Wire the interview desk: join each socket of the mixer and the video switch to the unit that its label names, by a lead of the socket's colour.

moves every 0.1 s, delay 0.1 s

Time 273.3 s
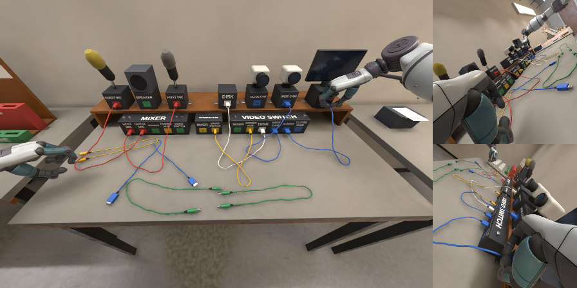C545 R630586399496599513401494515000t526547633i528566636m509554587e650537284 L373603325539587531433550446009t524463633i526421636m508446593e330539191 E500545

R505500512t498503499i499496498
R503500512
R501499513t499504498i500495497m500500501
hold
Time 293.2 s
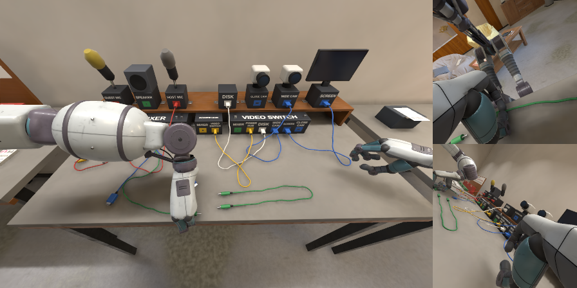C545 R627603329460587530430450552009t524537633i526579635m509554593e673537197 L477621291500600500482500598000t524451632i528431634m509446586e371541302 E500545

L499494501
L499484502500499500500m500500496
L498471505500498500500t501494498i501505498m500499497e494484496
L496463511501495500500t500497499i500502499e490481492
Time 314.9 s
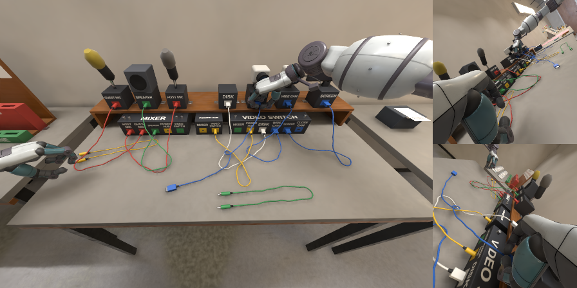C545 R551587397491597523401489507000t525544633i527573634m509554587e641527293 L373604324539587531433550446009t524463633i526421635m509446593e331542189 E500545

Rt499495500i499504500m499501504
Rt500500499
R500499498i500499500
R500493490e505494494
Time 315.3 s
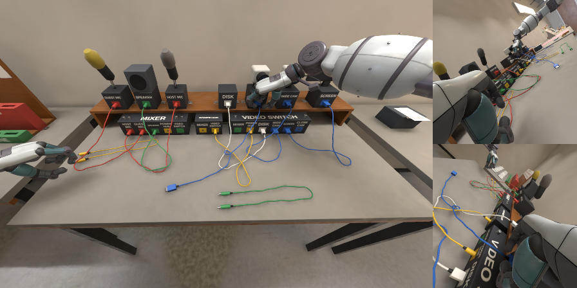C545 R550587396491597523401489507010t524537633i526580635m508554593e641527293 L373604324539587531433550446009t524463633i526421635m509446593e331542188 E500545

R499485481499499500500t501498500i500502500e509490489
R491479472499494500500e507489491
R481479468499488500500t500498500e502492497
R468481467498481499500e492494508
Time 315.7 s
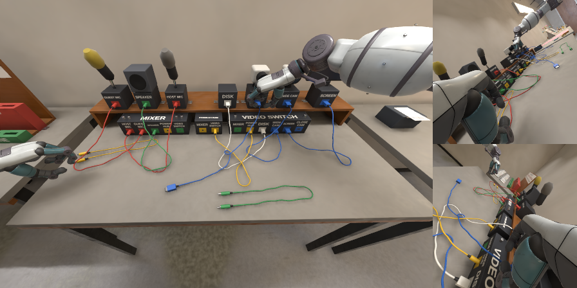C545 R548581388490597522401490502011t525536633i526581635m508554593e644524290 L373603324539587531433550446009t524463633i526421635m509446593e330542189 E500545

R460484467497476498500e483495518
R455486467496473498500e476495524
R455486467497472498500e473493525
R455488466497472497500
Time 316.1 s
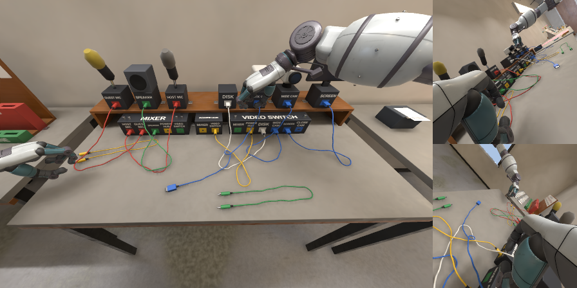C545 R533574375486598515405491471012t524535633i526581635m508554593e639522294 L373604324539587531433550446009t524463633i526421635m509446593e331542188 E500545

R454489465497472497500
R453494464497471497500e463497529
R453499465498471497500e460496529
R454506465498471497500e457497529
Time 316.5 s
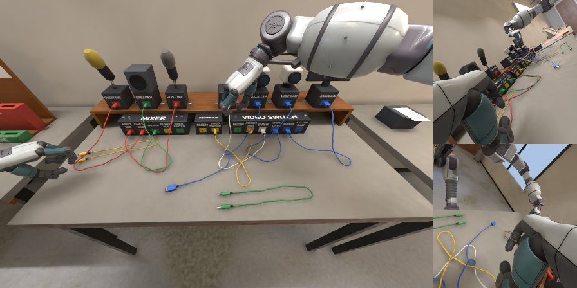C545 R515571360486599507423494437012t524535633i526581635m508554593e626520305 L373604324539587531433550446009t524463633i526421635m509446593e331542188 E500545

R454511465498472497500e454501529
R456517465499473496500e453503527
R457521466500474496500e453507525
R459526468500475497500e452508523
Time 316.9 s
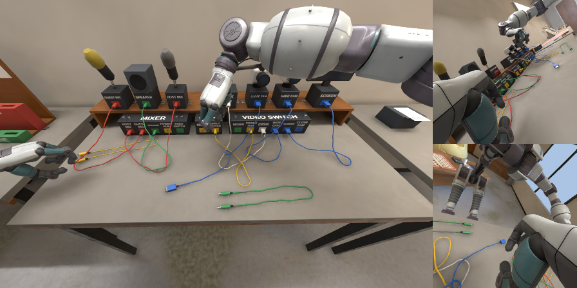C545 R497576346490599501452496412012t524535633i526581635m508554593e609520316 L373604324539587531433550446009t524463633i526421635m509446593e331542188 E500545

R461530469500476498500e452512521
R462531470500476498500e450512519
R463533470501476497500e449514517
R462533470501477497500e446513515
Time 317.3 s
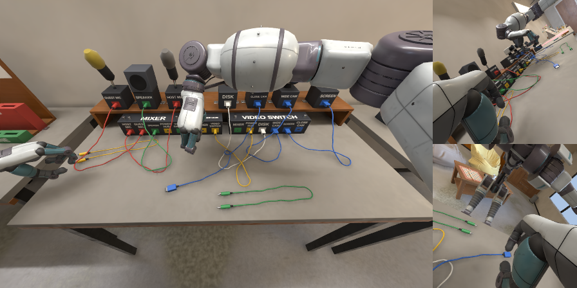C545 R482588334493600498484497401012t524535633i526581635m508554593e590524324 L373604324539587531433550446009t524463633i526421635m509446593e331542188 E500545

R463533470501477497500e447514512
R464533471501478498500e448512509
R469534475502480498500
R479532483502487499500
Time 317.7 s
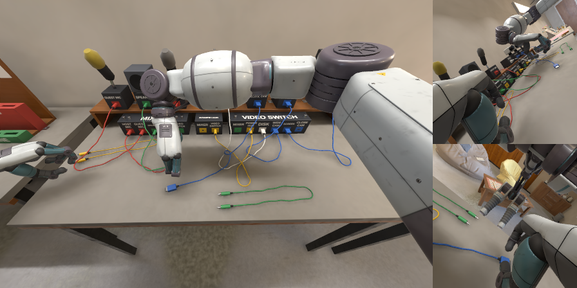C545 R467601322498600499516499401012t524535633i526581635m508554593e568529329 L373604324539587531433550446009t524463633i526421635m509446593e331542188 E500545

R490528491501493500500
R498517498e496508500
hold
hold
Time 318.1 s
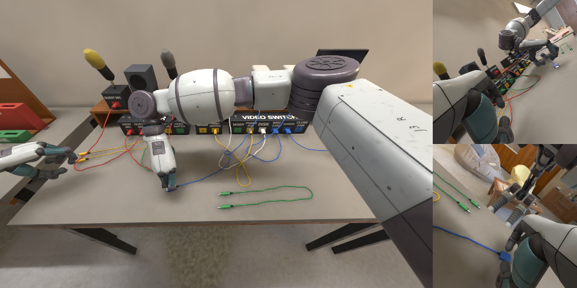C545 R463611319498600500525500403012t524535633i526581635m508554593e559536330 L373604324539587531433550446009t524463633i526421635m509446593e331542188 E500545

hold
hold
R505506494
R510511489500499500500
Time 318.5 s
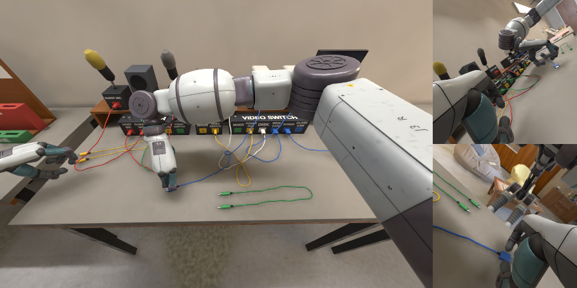C545 R463611319498600500525500403012t524535633i526581635m508554593e559535330 L373604324539587531433550446009t524463633i526421635m509446593e331542189 E500545

R511515488
R508515491
R504516495e503507500
R501514498e500505500
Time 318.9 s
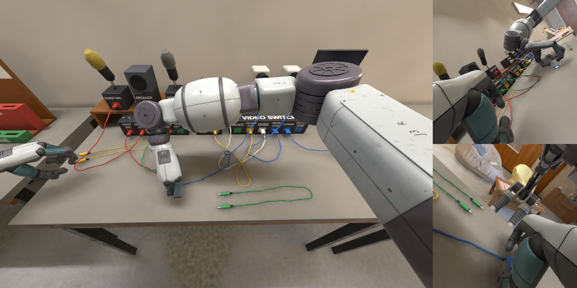C545 R467617315498600500526500403012t524535633i526581635m508554593e562538330 L373604324539587531433550446009t524463633i526421635m509446593e330542189 E500545

R499509500e499503500
hold
hold
Rt500502500i500499501
Rt500505500i500496501
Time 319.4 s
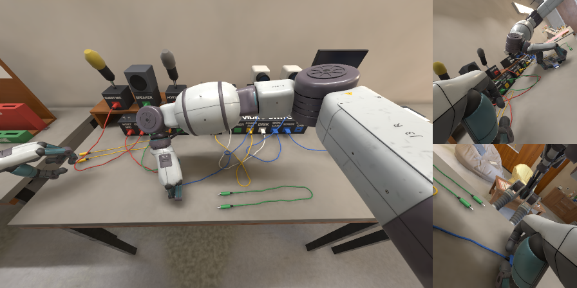C545 R467620315498600500526500403012t524535633i526581634m508554593e562540330 L373604324539587531433550446009t524463633i526421635m509446593e331542189 E500545

hold
Ri500496500
Ri500495500
Rt500501500
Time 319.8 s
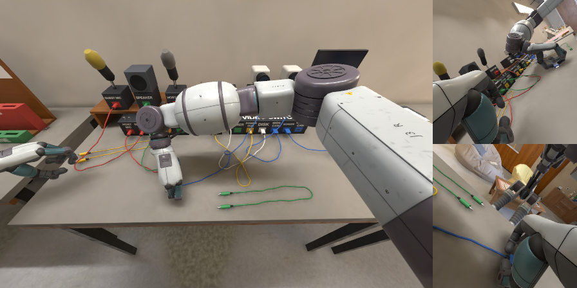C545 R467620315498600500526500403005t524540633i526577635m508554593e562540330 L373604324539587531433550446009t524463633i526421635m509446593e331542189 E500545

Rt500502500i500496501
Rt500503500i500496501
Rt500504500i500496501
Rt500504500i501495500
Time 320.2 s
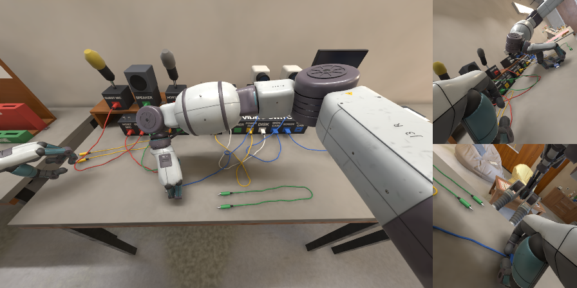C545 R467620315498600500526500403000t524542633i527572635m508554593e562540330 L373604324539587531433550446009t524463633i526421635m509446593e331542189 E500545

Rt500504500i501495500
Rt500504500i501495500
Rt500504500i500501501
Rt500502498i500498499m500500499
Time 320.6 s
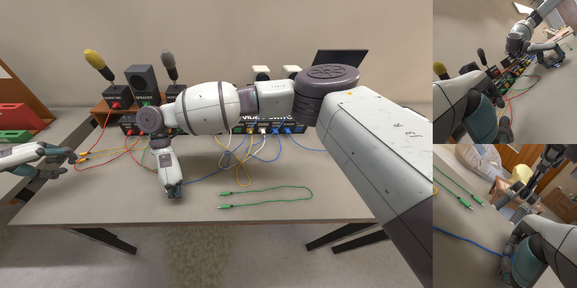C545 R467620315498600500526500403000t524546634i528567635m508554593e562540330 L373604324539587531433550446009t524463633i526421635m509446593e331542189 E500545

Rt500504498i500496499m500500497
Rm501500496
Rm501500496
Rm500500497
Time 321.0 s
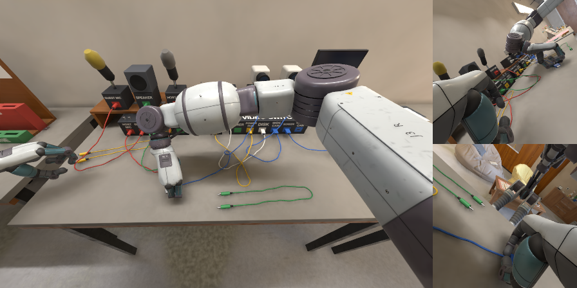C545 R467620315498600500526500403000t524546634i528567635m509554589e562540330 L373604324539587531433550446009t524463633i526421635m509446593e331542189 E500545

R500501501m500500498
hold
R500497501
R500489500
R503477501500501500500i501496498m500500499e505486500
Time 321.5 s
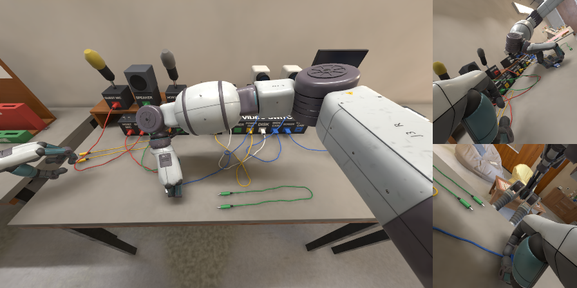C545 R467619315498600500526500403000t524546634i528567636m509554587e562540330 L373604324539587531433550446009t524463633i526421635m509446593e331542189 E500545

R507466502500503500500t501504498m500500498e513480499
R519464505500507500500m500500497e527479497
R534469508499513500500m500500497e546483493
R547477511499518500500e563487488
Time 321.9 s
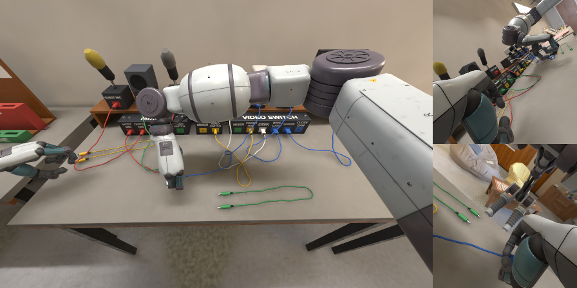C545 R472606316498600500519501402000t524546634i528566636m509554585e568533330 L373604324539586531433550446009t524463633i526421635m509446593e331542189 E500545

R552480513498521501500e569489483
R553481513498521500500e569490479
R553481513499521500500m500500501e567492475
R552482512499521500500e564494472
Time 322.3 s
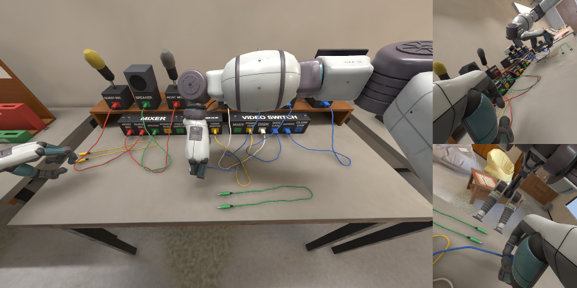C545 R492598321497600499491499400000t524546634i528566636m509554583e593528323 L373604324539587531433550446009t524463633i526421635m509446593e330542188 E500545

R552482512499521500500m500500502e563494468 L500500500
R553484512499521500500e559493465
R554484513499521501500e558495461
R555487512499522501500e555495458
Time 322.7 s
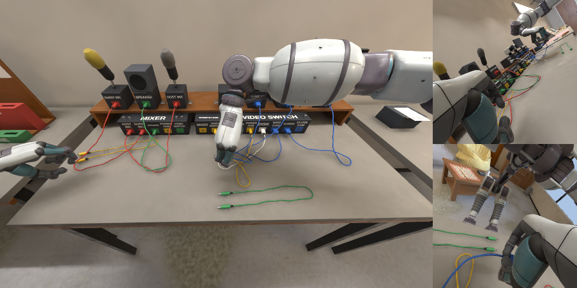C545 R513591325496600500462499407000t524546634i528566636m509554585e619525311 L373604324539586532433550446009t524463633i526421635m509446593e331543188 E500545

R555491511499523500500e552499456
R555491511500523500500e550501453
R555494511500524500500e545503452
R556498510499524501500e544504449
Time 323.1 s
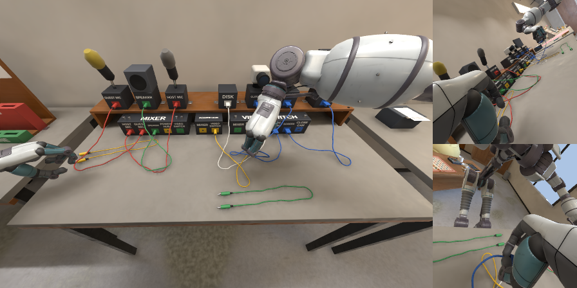C545 R536586330495600501435497424000t524546634i528566636m509554585e640523293 L373603324539587531433550446009t524463633i526421635m509446593e331542188 E500545

R556499510500524501500e539505448
R556505508500524501500m500500501e536509448
R555507508500524500500e532509448
R555511508500524500500e527510450
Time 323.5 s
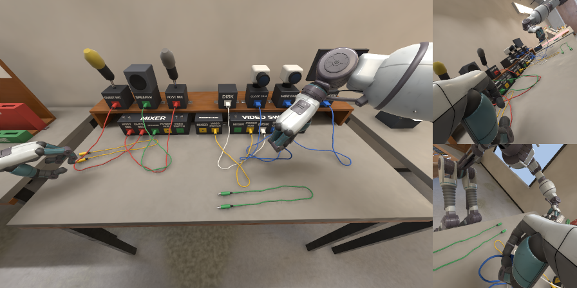C545 R558587334494600502413495450000t524546634i528566636m509554586e656526273 L373603324539587531433550446009t524463633i526421635m509446593e331542188 E500545

R555514509501523500500e524510451
R554517509501523500500
R553519508501523500500
R551521510501523501500m500500499
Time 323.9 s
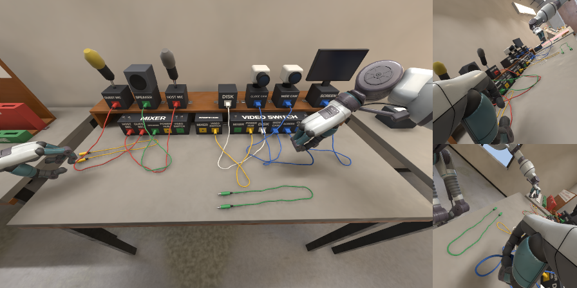C545 R580593337494600504402495481000t524546634i528566636m509554586e666531253 L373604324539587532433550446009t524463633i526421635m509446593e331542188 E500545

R550522513501522501500
R545523521501519500500
R537523532501516500500e500502501
R523521543501511500500m500500501e494499521
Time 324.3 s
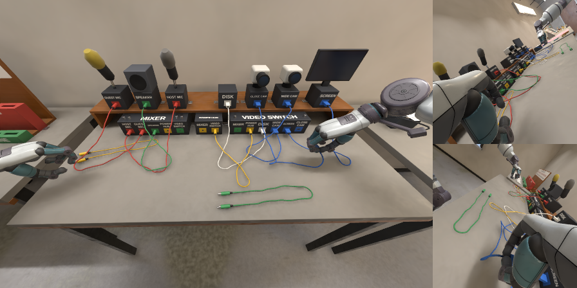C545 R599602344494600507401494509000t524546634i528566636m509554585e670535241 L373603324539587532433550446009t524463633i526421635m509446593e330542189 E500545

R510517550e488498539
R500513549e485499545
R497510543e485500540
R497507534e487501532
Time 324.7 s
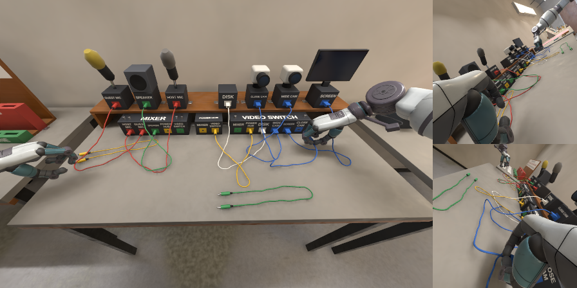C545 R604609362494600507402493516000t524546634i528566636m509554586e667535252 L373604324539587531433550446009t524463633i526421635m509446593e331542188 E500545

R498504527e489500525
R498503518
R499502509
hold
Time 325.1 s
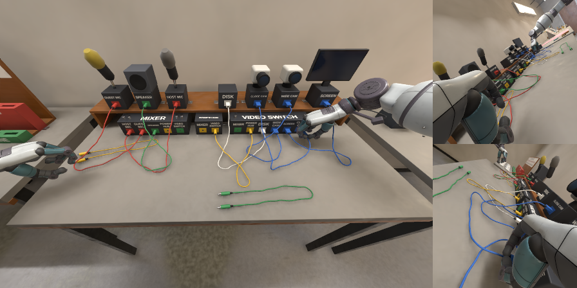C545 R603611371495600507402494516000t524546634i528566636m509554586e662535263 L373604324539587531433550446009t524463633i526421635m509446593e331542188 E500545

hold
R499499500
hold
hold
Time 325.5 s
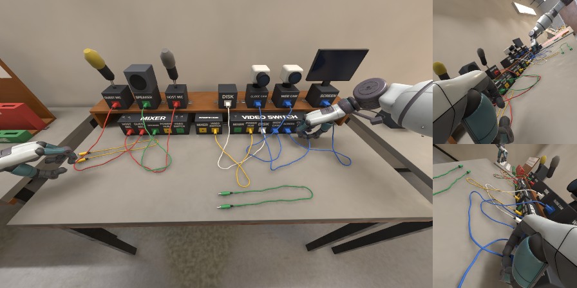C545 R603611372495600508401494516000t524546634i528566636m509554586e662535263 L373604324539587531433550446009t524463633i526421635m509446593e331542188 E500545

hold
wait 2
R499502505500500498500
R499504510500500496500
R499505512500500495500
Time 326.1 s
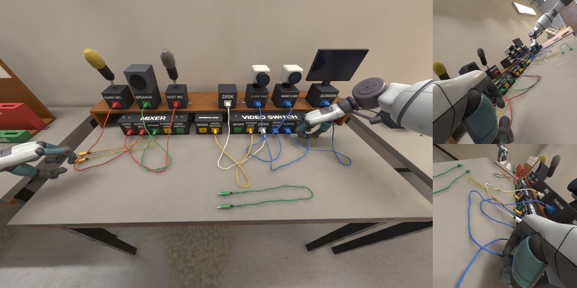C545 R603611373496600508401495516000t524546634i528566636m509554586e662535264 L373603324539587531433550446009t524463633i526421635m509446593e331542189 E500545

R500504511
R499503510500500498500
R500502509
hold
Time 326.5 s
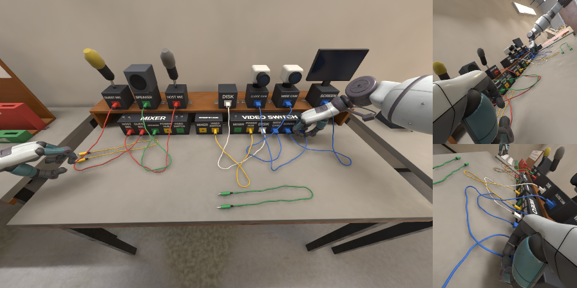C545 R603612377500600508401499516000t524546634i528566636m509554586e659535269 L373604324539587531433550446009t524463633i526421635m509446593e331542188 E500545

hold
R499500503
hold
hold
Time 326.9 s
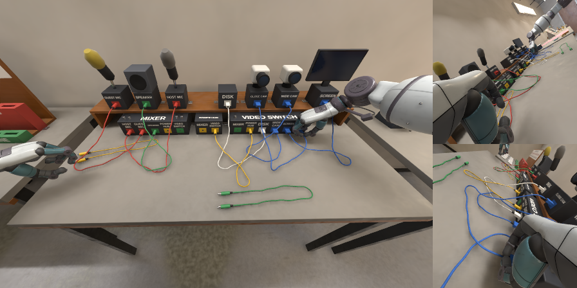C545 R603613378501600508401500516000t525546634i528566635m509554586e659535270 L373603324539587531433550446009t524463633i526421635m509446593e331542189 E500545

R500499504502501499500
R499499505503502498500m500500501
R500499508
R500500511502501499500
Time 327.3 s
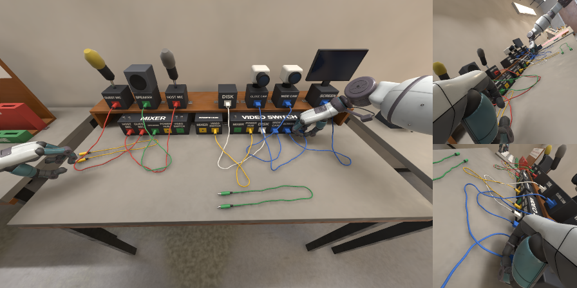C545 R603613378503599510401501517000t525546634i528566635m509554587e659535269 L373603324539587532433550446009t524463633i526421635m509446593e331542189 E500545

R501500514m500500501
R501499517
R501497519
R500496519e493496513
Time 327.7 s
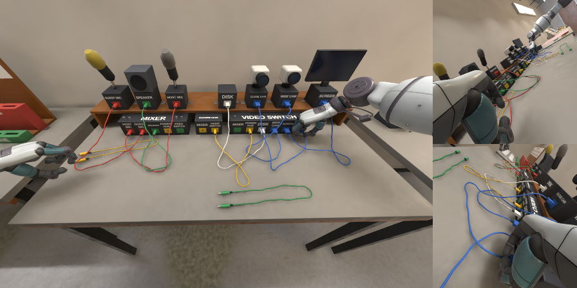C545 R603613379503599511401501517000t525544634i529564635m509554588e659536270 L373603325539586532433550446009t524463633i526421635m509446593e331542190 E500545

R498497520e493495512
R497499521
R498501521
R502505515
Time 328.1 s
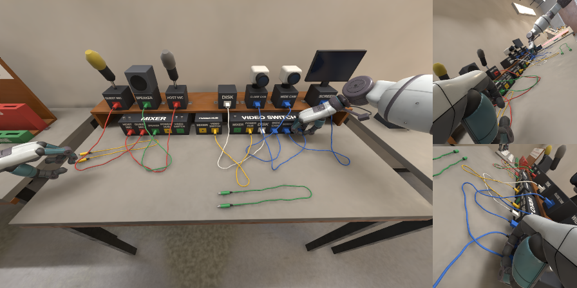C545 R603613381503599512401501516000t525545633i529565635m509554588e658535272 L373603325539586532433550446009t524463633i526421635m509446593e330542190 E500545

R506501514
R506499514
R504499515
R502499515
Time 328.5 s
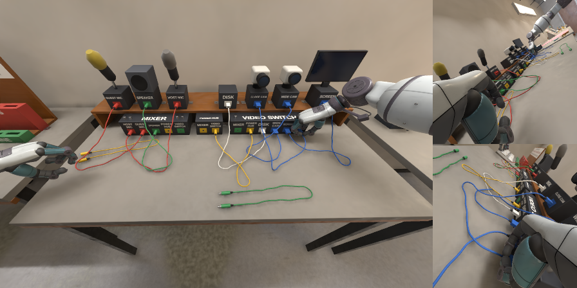C545 R603613381503599511401501516000t526545633i529566635m509554588e658535272 L373604325539586532433550446009t524463633i526421635m509446593e331542190 E500545

hold
hold
hold
R501499507 L498501505494496506500t500498500i500502500
R499499501 L496500508489492512500t500495500i501505500
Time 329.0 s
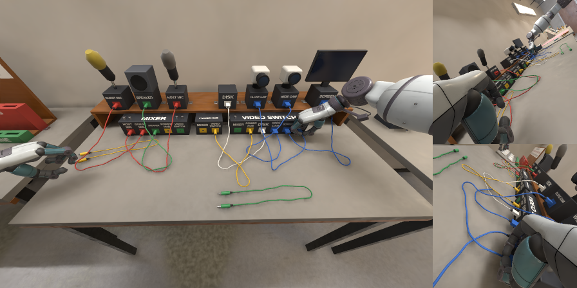C545 R603613381503599511401501516000t526545633i529566635m509554588e658535272 L373604325539586532433550446009t524463633i526421635m509446593e331542190 E500545

R499500500t498502499i499501499m500500501 L495497511484488516500
R499498500t499497500i499508500m500500504 L492496511483485517500i501505500
R499490497t499493500i498512500m500500505 L488494513483480516500t500498500i500505500
R499480492t499492501i498512501e504491492 L484494515484476513500t500498500e498494515
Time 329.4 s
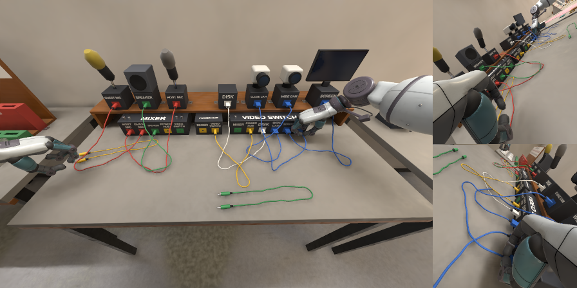C545 R603613380503599512402501518000t525545633i528567635m509554589e659535269 L370603326518597518434525429002t524458633i527426635m509446593e330536191 E500545

R500473482t500494500i499508500e509488482 L481494517488473508500t500497500
R501473472t500498500i500503500 L478497518492470505500t500500499
R501476461 L479502518495469503500t500496498i501505498m500500498
R503480453499501501500i500499500 L480508517497469502500t500498500i500500501m500499500
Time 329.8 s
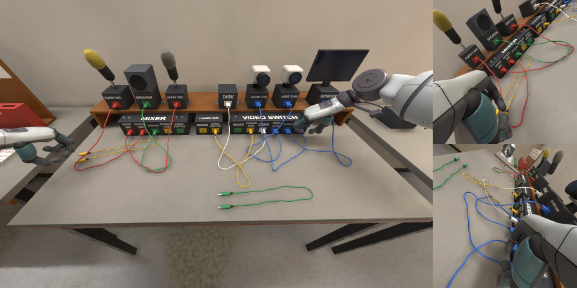C545 R603604373503599512402501518009t524537634i526579635m509554593e662532262 L362602332502600503462503407000t524456633i527429635m509446593e329534197 E500545

R509482452499503505500 L480512517499470501500t500497499i500503499m500500499
R515483453499506509500t500499500i499500500 L480516517500470500500t500500501i500497501m500500501
R521486460500509512500 L483521517500472500500i500498500
R524489467500511514500i500501500 L487524516500475501500
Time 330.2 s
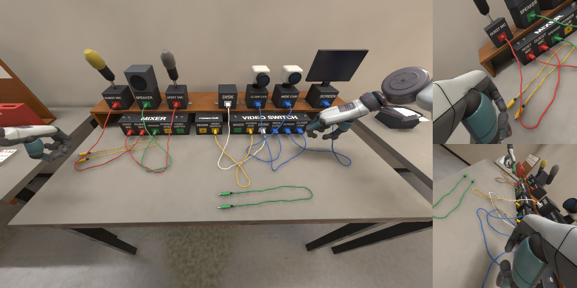C545 R606597355499599511403496522008t524538634i526579635m509554593e670534243 L354606339501600500503500400000t524454632i527431635m509446592e329534203 E500545

R525495473501511516500 L499526513500483501500
R526501475502511516500 L511525509
R525507475503512515500 L523518506
R525511475503512514500e502512452 L529508505e500503509
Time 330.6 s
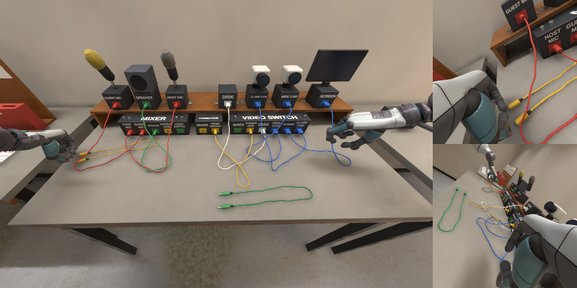C545 R614594343481597515410476536010t524537634i526580635m509554593e674537221 L352616345501600500528500404000t524454633i527429635m509446593e329536211 E500545

R525517475504512514500 L533502505e501505515
R524519477504511514500 L533501505
R521519479504510512500 L533500506
R516515484503508509500 L532501505
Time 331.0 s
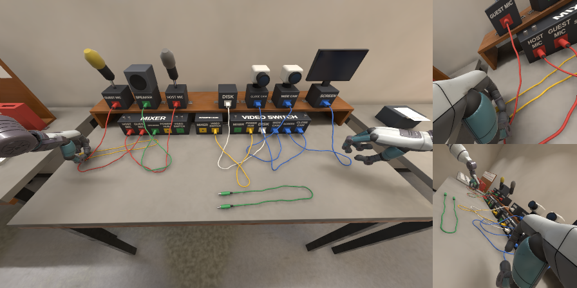C545 R623599333466591524423458548010t524537634i526580635m509554593e674541202 L365617347500600500527500404000t524454633i527429635m509446593e329538217 E500545

R509509491502505505500 L532501506
L530501506
L514501503
L494501498
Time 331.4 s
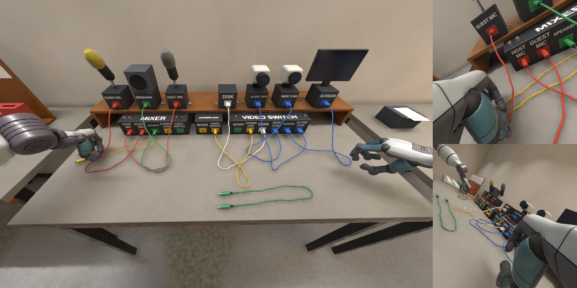C545 R627603329460587530431450552010t524537634i526580635m509554593e673543195 L377617349500600500527500404000t524454633i527429635m509446593e329541224 E500545

L478499495
L473498494
L473499495
L476499496
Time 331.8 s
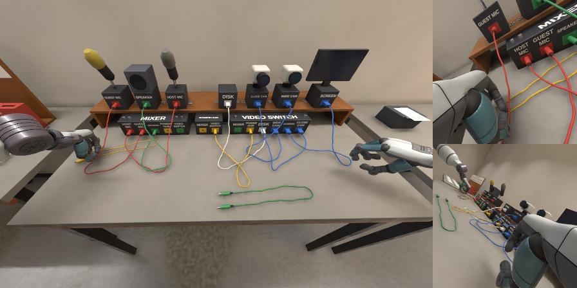C545 R627603329460587530431450552010t524537634i526580635m509554593e673543195 L372617348500600500527500404000t524454633i527429635m509446593e329539221 E500545

L484500498
hold
hold
L500500500
